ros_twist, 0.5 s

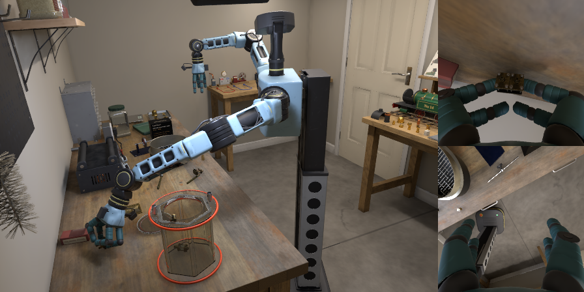R 438 -333 300, -1 0 -100, 1 -100 0, 112, tips 19 -66 131, 19 66 131, -19 66 131, -19 -66 131. L 618 623 30, 40 47 -79, -82 56 -9, 24, tips 19 19 109, 19 -21 110, -19 -10 105, -19 11 105. Base. Camera 139 1324 642, 12 -92 -38, -99 -11 -6

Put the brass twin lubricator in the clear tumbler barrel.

right_twist: {linear: {x: 0.000, y: 0.000, z: 0.000}, angular: {x: 0.00, y: 0.00, z: 0.00}}
right_gripper: {position: 0.112}
right_thumb: {thumb_x: 0.000, thumb_y: 0.000, thumb_z: 0.000}
right_index: {index_x: 0.000, index_y: 0.000, index_z: 0.000}
right_middle: {middle_x: 0.000, middle_y: 0.000, middle_z: 0.000}
right_ring: {ring_x: 0.000, ring_y: 0.000, ring_z: 0.000}
left_twist: {linear: {x: 0.000, y: -0.001, z: 0.026}, angular: {x: 0.00, y: 0.00, z: 0.00}}
left_gripper: {position: 0.009}
left_thumb: {thumb_x: 0.000, thumb_y: -0.003, thumb_z: -0.002}
left_index: {index_x: 0.000, index_y: 0.008, index_z: -0.005}
left_middle: {middle_x: 0.000, middle_y: 0.007, middle_z: -0.005}
left_ring: {ring_x: 0.000, ring_y: -0.006, ring_z: -0.004}
cmd_vel: {linear: {x: 0.000, y: 0.000}, angular: {z: 0.000}}
